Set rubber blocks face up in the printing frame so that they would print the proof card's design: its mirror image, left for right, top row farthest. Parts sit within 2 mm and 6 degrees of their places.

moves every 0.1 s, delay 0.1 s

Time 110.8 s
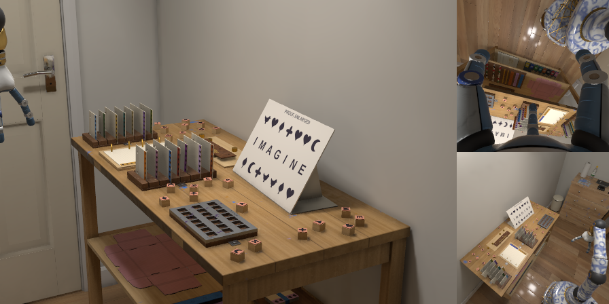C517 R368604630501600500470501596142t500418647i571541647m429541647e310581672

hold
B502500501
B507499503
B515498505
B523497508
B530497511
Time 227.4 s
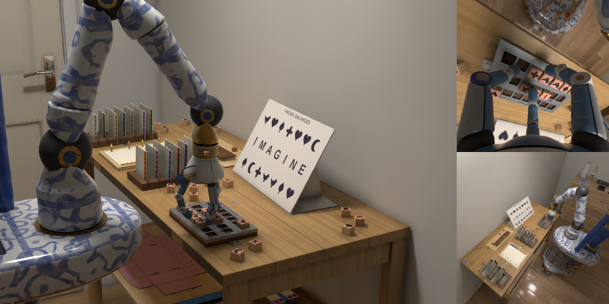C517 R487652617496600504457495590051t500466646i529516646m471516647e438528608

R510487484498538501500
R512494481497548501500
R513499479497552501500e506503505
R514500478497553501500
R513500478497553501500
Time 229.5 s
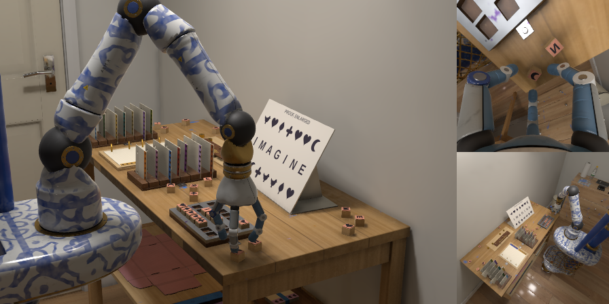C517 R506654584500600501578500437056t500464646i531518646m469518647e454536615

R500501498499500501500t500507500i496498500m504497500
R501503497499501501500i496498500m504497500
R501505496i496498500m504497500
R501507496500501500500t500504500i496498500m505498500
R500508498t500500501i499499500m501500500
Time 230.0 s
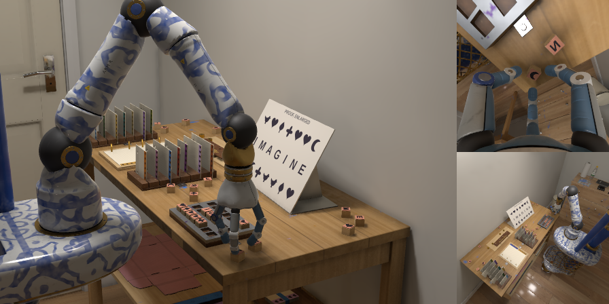C517 R506656583500600500577500437044t500471646i527515646m474515647e456537615

R500509499t500503500i496498499m505498499
R500508500t500501500i498499500m501499500
R500506500t500503499i497498499m503498499
R500503500t500506498i493496498m507496498
Rt500500501i500500501m499500500
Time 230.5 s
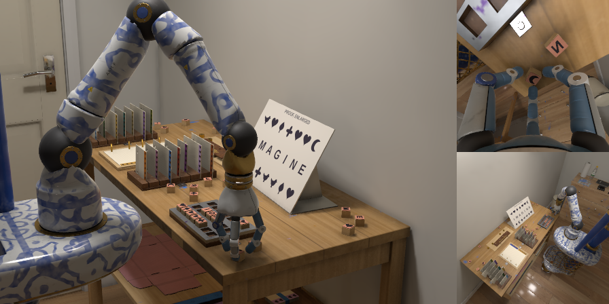C517 R506660582499600500577500436036t500474646i523513646m478513646e459539615

R500500500t500498501m498501501
hold
hold
Rt500505500i495497500m504498500
hold
Rt500505500i495497500
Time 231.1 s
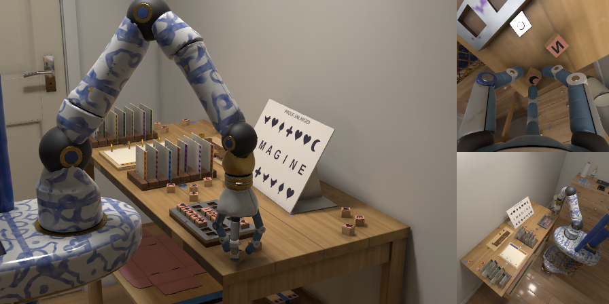C517 R506660582499600500577500436036t500474647i522513647m478513647e459539615

Rt500505500i495497500m504498500
Rt500505500m504498500
Rt500501500i498499499m501499500
Rt500502498i494497496m505497497
Rt500505497i490495495m509495496
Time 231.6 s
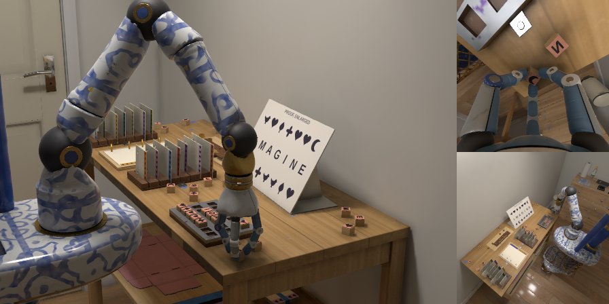C517 R506660582500600500577500436023t500482647i517509647m482510647e459539615

Rt500507497i489495495m510495495
hold
Rm511496495
Rt500503498i490497495
hold
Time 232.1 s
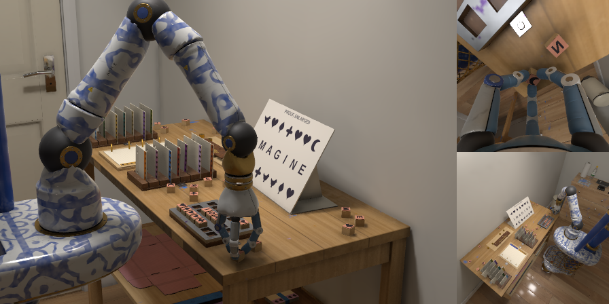C517 R506660582499600500577500436019t500485645i516507646m482508646e459539615

R500497500i489497495
R499492500500499500500
R498483503500491500500t500503499
R496473507500480500500i489498496m512497495
R493473512500467500500
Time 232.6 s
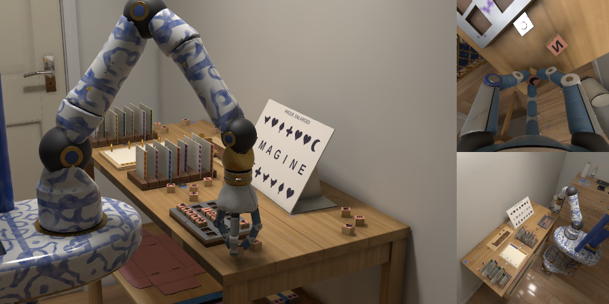C517 R506657583500600500580500440019t500484645i515507645m482508646e456537614

R490482515500456500500
R489492518501450500500i489498495
R489497519501448500500
R488499519501446500500
R488500518501446500500
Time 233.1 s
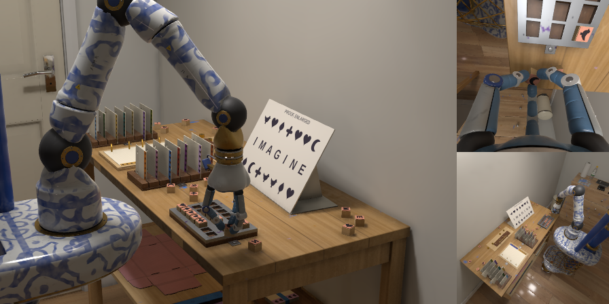C517 R501649591501600500599499513019t500485645i515507646m482509646e444530610

R488500519500446500500i488498495
R488500519500447500500t500502499
R488500519501447500500
R488500518501447500500m513497494
R488500518501448500500i488499495
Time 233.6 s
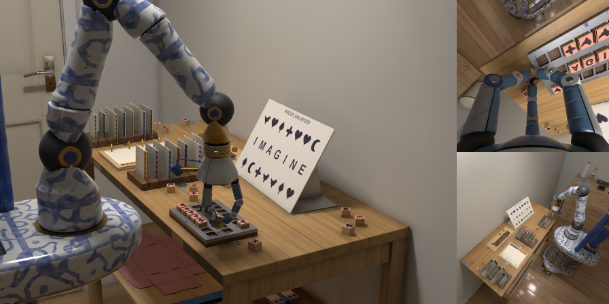C517 R495649601501600500545499589019t500484645i515507646m482509646e437528607

R489501519501448500500
R490505516500454500500m512498495
R492511512500464500500
R495513508501476500500
R498510504501488500500
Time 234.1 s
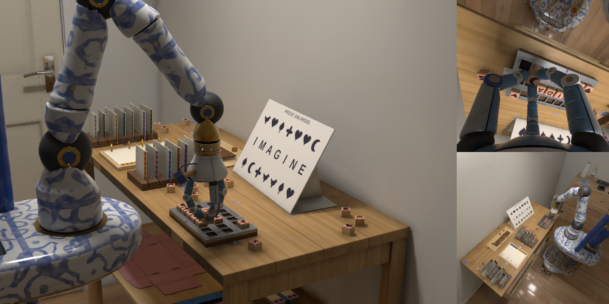C517 R490651610501600501463499593019t500485645i515508646m482509646e435527606

R499505501t500501500
R500502500500500500500
R500501500
R500500500
hold
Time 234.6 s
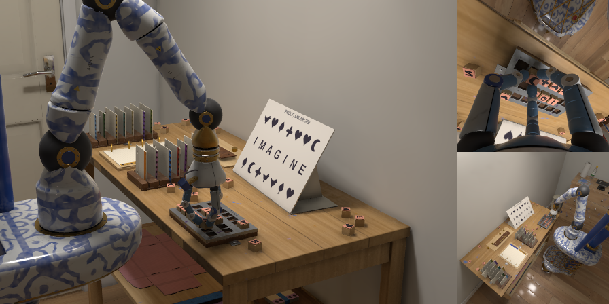C517 R489654611500600501453499588019t500484645i515508646m482509646e438528607

R500501500501499500500
R500503500504498500500
R500504500505498501500
R500503500m513498494
R500503501i488499495
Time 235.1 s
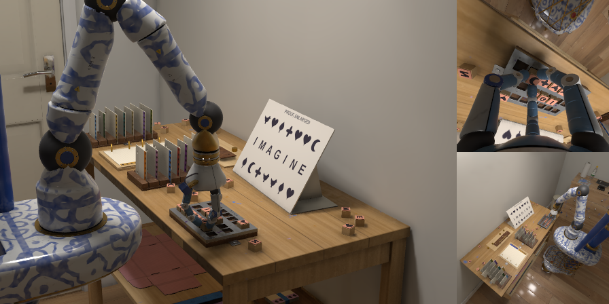C517 R489655611499600506451494587019t500484645i515508646m482509646e439528606

R500504501
R500505500m512498495
R500505500
hold
hold
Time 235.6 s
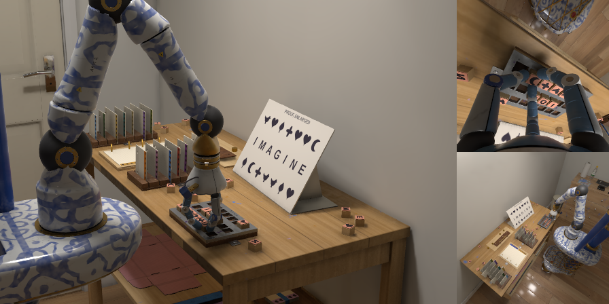C517 R489657611499600506451494587019t500484645i516508646m483508645e441529606

Rm512499496
Rt500501500i487499495
hold
Rt500497499i503501499m498501499
hold
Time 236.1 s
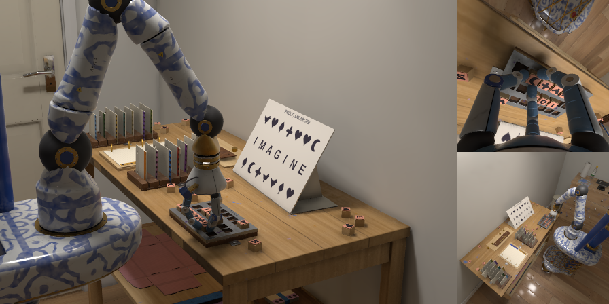C517 R489657611500600506451494587019t500484645i515508646m482509646e441529606

Rt500497499m498502499
Rt500495500i502502499m497502499
Rt500495501i504503501m498501501
Rt500495501m500501501
Rt500496502i502502502m502500501
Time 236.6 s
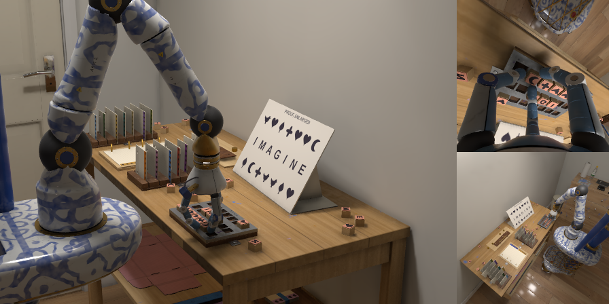C517 R489657611499600506451494587030t500477645i520511645m479511645e441529606

Rm502500501
Rm501500501
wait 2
R501492500500501500500t500498500i503502500m495503500
R504484500500504500500t500492500i508505500m491506500
R512479501499512500500t500490500i509506500m489507500
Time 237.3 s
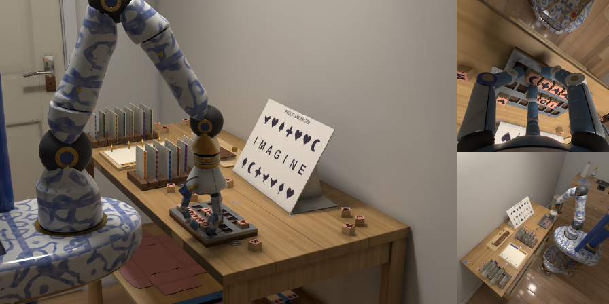C517 R489656611499600506451494587034t500474647i522512647m480511646e440529606

R523479502499522501500
R535484503499533502500e513505512
R544491503499542502500
R549496504498548502500
R550499503498550502500
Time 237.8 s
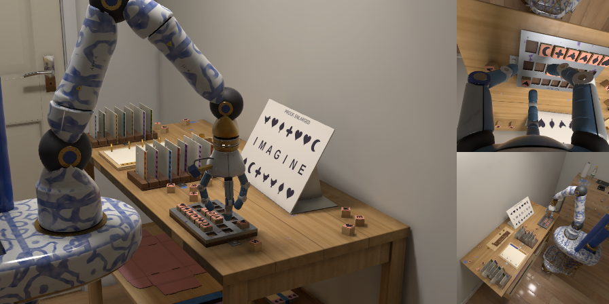C517 R503647612500600505495495600056t500464647i531518647m469518646e443530610

R550500504498549502500
R551500504498549501500
R551500504498550500500
R550500503499550500500
R550500503499550500500
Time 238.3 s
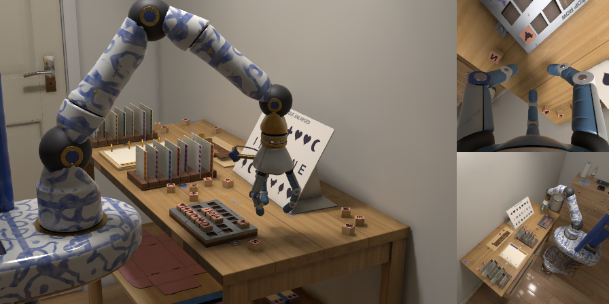C517 R529647613499600502575500566056t500464647i531518647m469518646e461541620

R550501503498549500500
R551501504498550499500e532541513
R551501504499550499500e533545508
R550503503499548499500
R547507502499545499500
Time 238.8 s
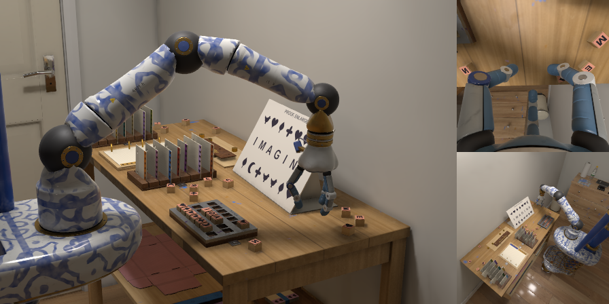C517 R555647615498600501598502482056t500464647i531518647m469518646e478562626

R536514502499536498500
R525518501500525498500
R514514500500513498500
R507509499500505499500
hold
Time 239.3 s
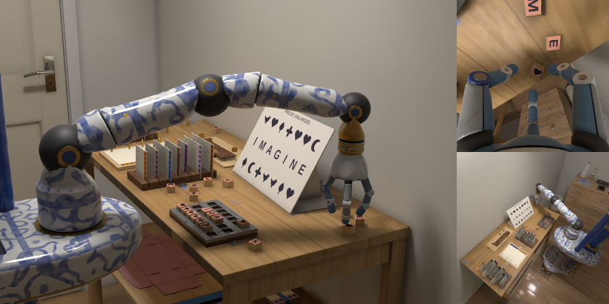C517 R571653616499600500574501433056t500464647i531518647m469518646e491584621

hold
hold
hold
R501504498t500506500i495497500m504497500
R501508497501500499500t500511500i490494500m509494500
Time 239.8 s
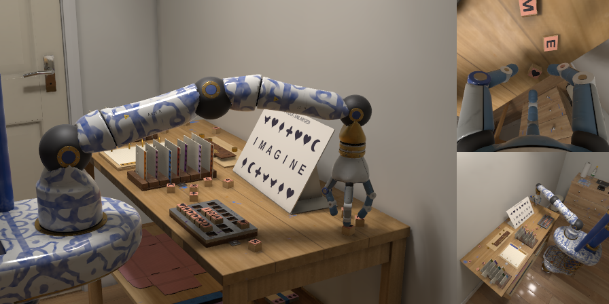C517 R572654616499600500573500432056t500464647i531518647m469518646e491584621

R501511497t500512500i490494500m510494500
R501512498t500512500i490494500m510494500
R501511498t500505500i495497500m510495500
R501507499t500505500i495497500m504498500
R500503500t500504500i496498500m504498500
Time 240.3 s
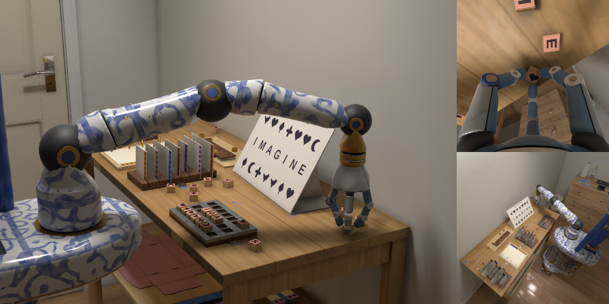C517 R573660614500600501573500432027t500479647i519511647m481511647e492586620

Rt500503499i496497498m503498498
Rt500505497i492495496m507496496
Rt500507496i489494494m511494494
Ri490496495m510496495
Rt500504498i490497495
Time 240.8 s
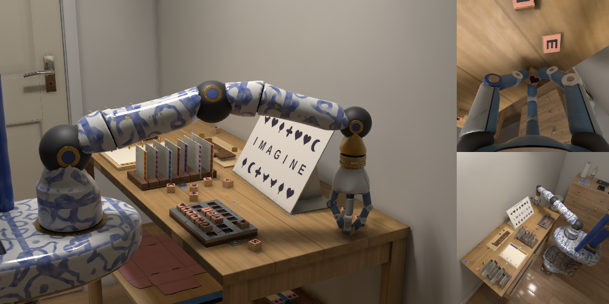C517 R573661614500600501573500432020t500484645i517508646m483508645e492586620

R500499500t500503499
R499495500
R496488501i490498496
R485475502500502500500m510498496
R471465503500504500500
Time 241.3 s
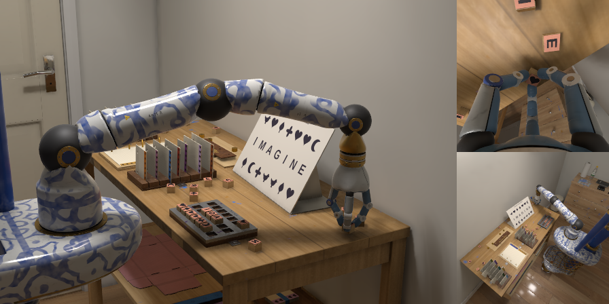C517 R572658614500600501573500432019t500484645i517508645m483508645e491584621

R455464504500507500500i489498496
R443472505500509500500e454443527
R437485506500510501500
R434494506500510502500
R434498506499510502500m511498496
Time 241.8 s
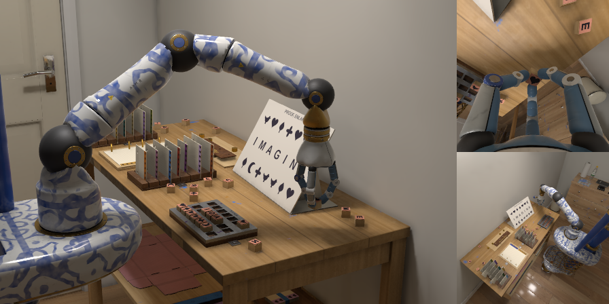C517 R549644617502600501564500423019t500485645i517508646m483508645e471557633

R434500506499510501500
R436506506500510501500
R440512505500510502500
R453519504499508502500i488498495e476489504
R468522503499505501500t500502499e489497506
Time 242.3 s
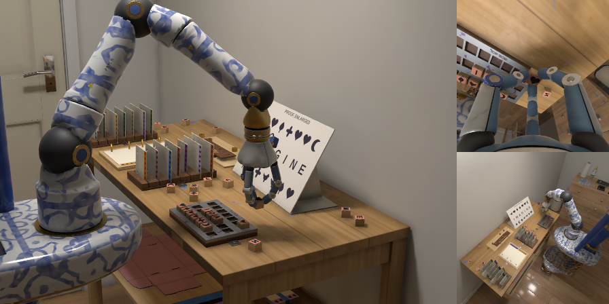C517 R516646621502600502549501413019t500485645i517508646m483509646e448540635

R483518501e498501505
R493510500500501501500m512498495
R499504500
hold
R500500500
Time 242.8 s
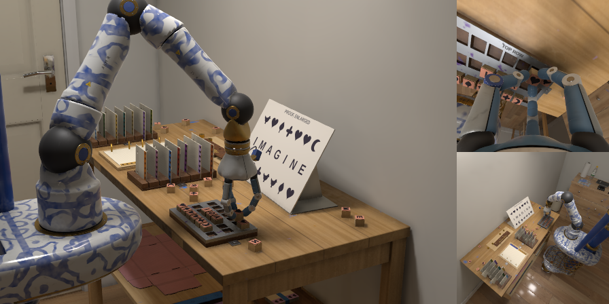C517 R507654622501600501545501411019t500485645i516509646m483509646e445539637

hold
hold
R500502500496499498500
R500504499493498497500t500501500
R499505499494498498500
R499505499i487498495
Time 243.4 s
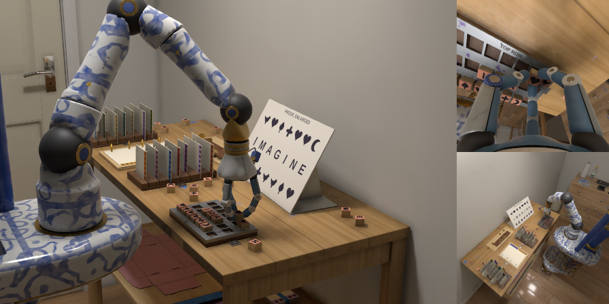C517 R507655622503600496546496411019t500485645i516509646m483509646e444540639

R500505500
R500505500
R500505500i488499495
R500504500
hold
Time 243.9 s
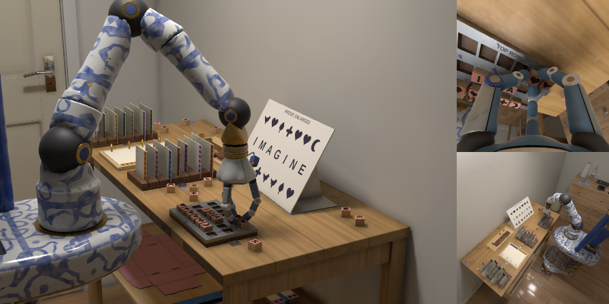C517 R507658622503600494547493412019t500485645i516509646m484509646e445541640

hold
Rm512499495
hold
Rt500497499i502501499m498501499
hold
Rt500497499i502501499m497501499
Rt500495500i503502500m497502500
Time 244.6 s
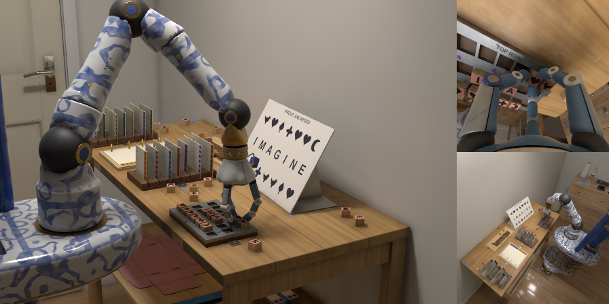C517 R507658622503600494547493412023t500483644i518510645m482510645e445541641

Rt500494501i504503501m496502501
Rt500494501i503502501m498502501
Rt500496501i501501501m499501501
Rt500497501
hold
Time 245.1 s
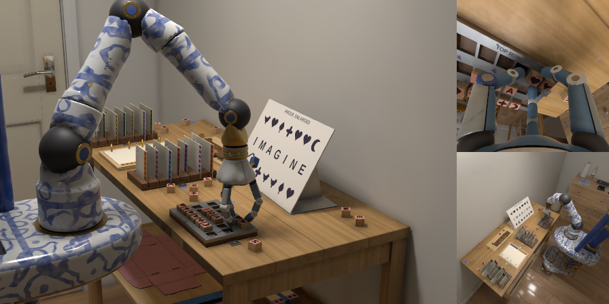C517 R507658622503600494547493412034t500475645i522512646m478512646e445541641

Ri499500501
Ri498500501
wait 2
R500499499
R500497499500500500500i500501500
R500495500
R499494500t500500501i501500500
R500496500i501500500m500500501
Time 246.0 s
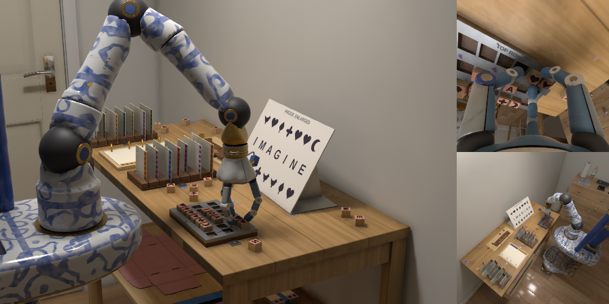C517 R507657622503600494547493412034t500474646i520512647m478512646e445541640

hold
hold
Rm501500500
R500499500t500498500i503502500m498502500
R502495498500499500500t500493500i508504500m493505500
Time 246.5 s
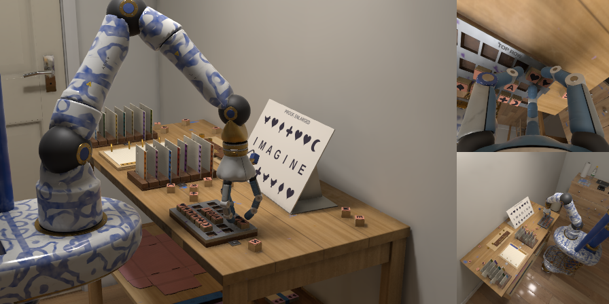C517 R507656622503600494547493412034t500474647i521512647m478512647e444540640

R506489494500496500500t500490500i510505500m491506500
R519482482500486500500
R533478471500475501500
R548484462500464501500t500499500m498501500
R557493460500456501500
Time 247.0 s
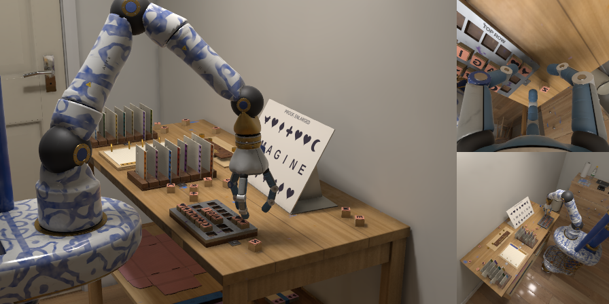C517 R517648613504600495568494427056t500464647i531517647m469518647e447539634

R559498466500452501500
R557500475500450500500e541523477
R553500488499449499500
R550501501499450498500
R546500514499451498500
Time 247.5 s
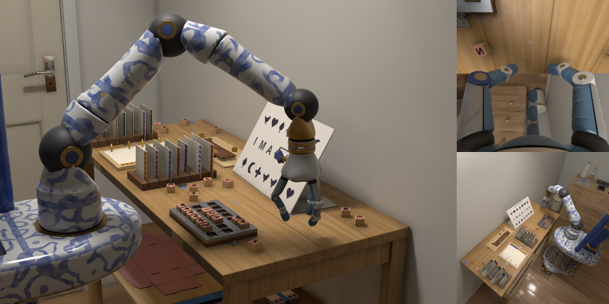C517 R546647599505600498600495506056t500464647i531518647m469518647e469549621

R543500525499450498500
R539500538499450498500
R535501549498451498500
R531504561498451498500
R527507568498453497500
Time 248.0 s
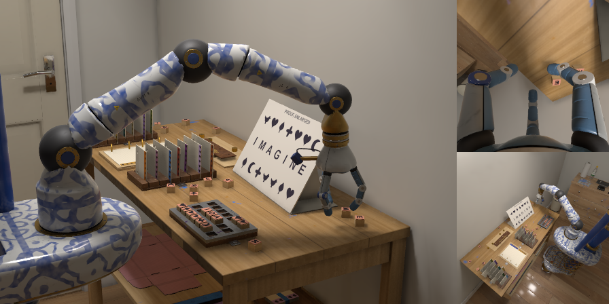C517 R567647616508600500558495581056t500464647i531518647m469518647e482563617

R520514561499462497500
R513519548499473498500
R507517529500485499500
R503511514
R500505504501499499500
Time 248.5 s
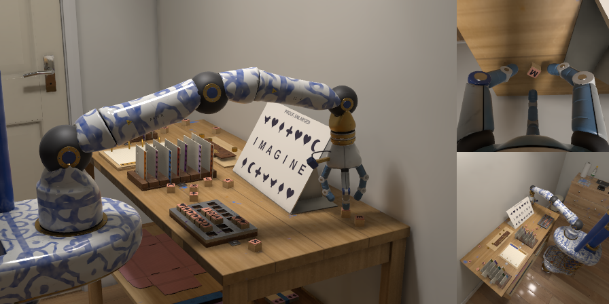C517 R575654640509600502510497599056t500464647i531518647m469518647e489582624

hold
hold
hold
R502503500t500503500i497499500m503498500
R503507499t500509500i492496500m508495500
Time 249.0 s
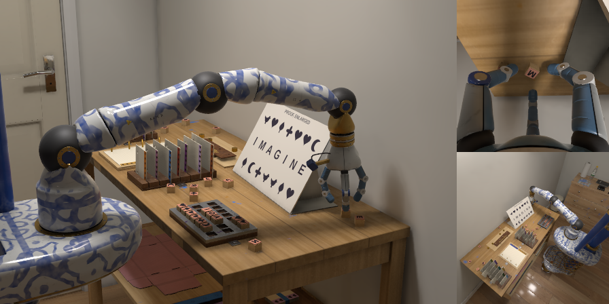C517 R575655640510599503510496599056t500464647i531518647m469518647e489582624

R503511499500501500500t500512500i489494500m511494500
R502511499t500513500i489494500m511494500
R501510500t500507500i494497500m506497500
R501507500t500505498i494496497m506496497
Rt500502500i498498500m502498500
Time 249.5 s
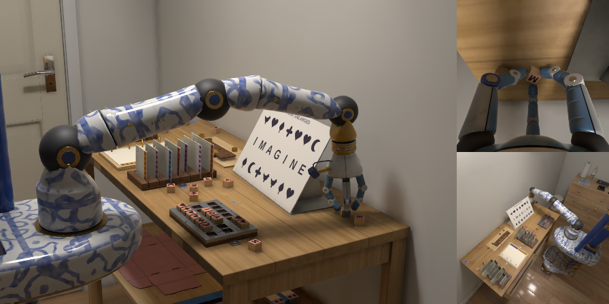C517 R576660640510599503511496599028t500479647i519511647m481511647e490586624

Rt500501500i498499500m502499500
Rt500504499i495498498m505498498
Rt500507497i490495495m510495495
Rt500507497i489494495m511494495
hold
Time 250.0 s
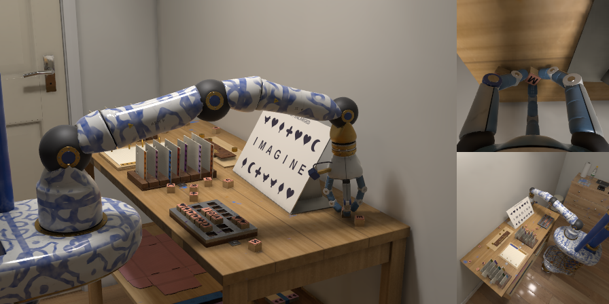C517 R576661640510599503511496599021t500483645i517509646m483508645e491587624

Ri490496496m510497496
R499495499i490497496
R497489495500499500500
R491477484499497500500
R483469471499495500500m510498496
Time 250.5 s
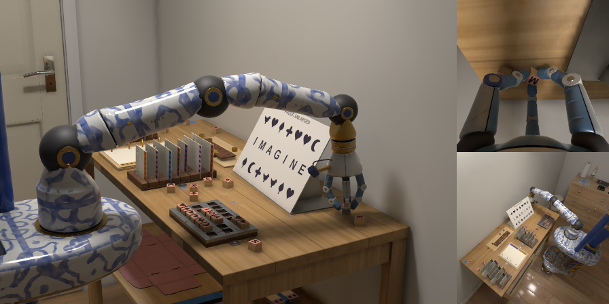C517 R575658639510599503510496599019t500484645i517508646m483508645e490584624

R472471459499492501500e477444488
R463480452498489502500i489497496
R457490453498488502500
R454496458497488503500
R451499466497488503500i489498495
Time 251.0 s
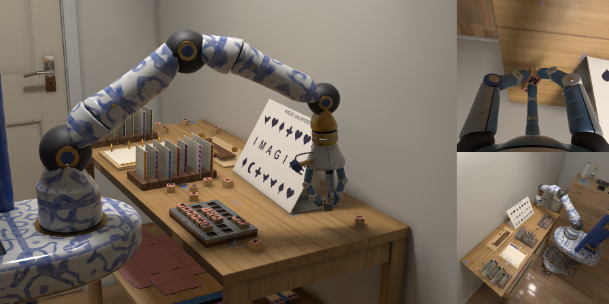C517 R558647618509600502493499600019t500484645i517508646m484508645e478557617

R448500473497487503500
R445499482498487503500m511498496
R443499489498488503500t500503499
R441500497498488503500i489497495
R439501504498488503500m511498495
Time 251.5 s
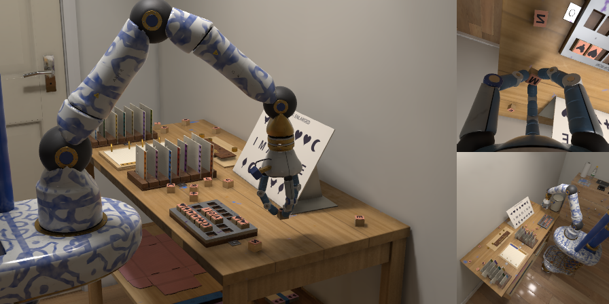C517 R530647608506600499472502596019t500484645i517509646m484508646e461540610

R439503511498488503500
R441506516498488503500
R451512517499491503500i488497495
R465516514499494503500
R481514509t500502499
